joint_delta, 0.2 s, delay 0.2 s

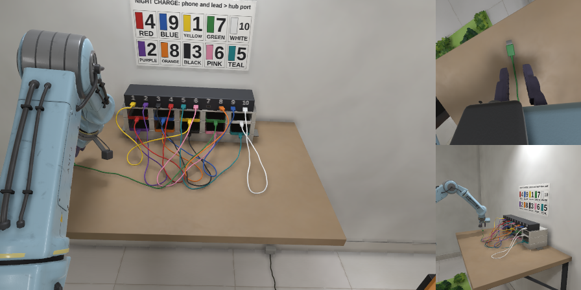R joints -25 49 8 86 24 44 -106, 553 390 65, -7 49 -87, 99 13 0, 23. Torso joints 537. Camera 15 -242 609, 78 27 -56, 36 -93 5

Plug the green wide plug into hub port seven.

R515557548499576429449500
